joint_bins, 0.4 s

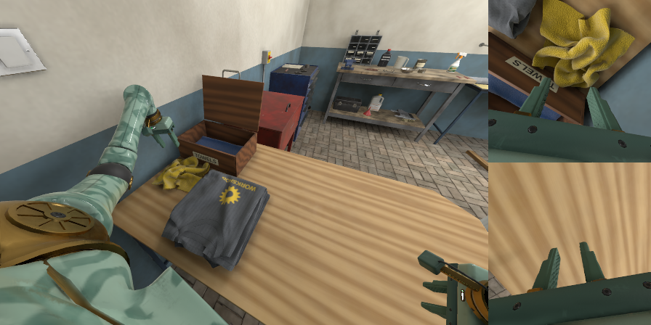R joints 68 60 -75 130 88 -100 9, 424 -239 946, 31 2 -95, 95 0 31, 30. L joints 39 52 18 69 96 -141 -125, 442 642 998, 21 -4 -98, -47 87 -13, 55. Torso joints 344. Base. Head 34 40. Camera 134 48 1390, 63 43 -64, 56 -83 0

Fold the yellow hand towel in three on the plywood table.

128 128 128 128 128 127 129 71 128 128 128 127 128 128 127 128 128 133 73 149 128 128
